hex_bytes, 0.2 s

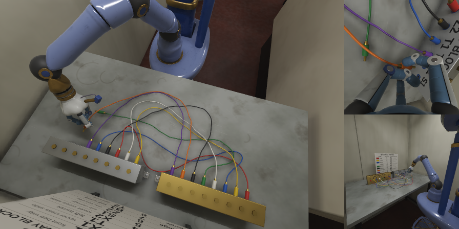R -326 614 188, 13 91 -39, -41 -31 -86, 20, tips 0 28 101, 12 3 130, -13 4 130. Base. Camera 676, 2 94 35, 100 -2 0

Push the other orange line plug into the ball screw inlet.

7EA8C089683B86E7AFF7A800800800800800800800800800800800800
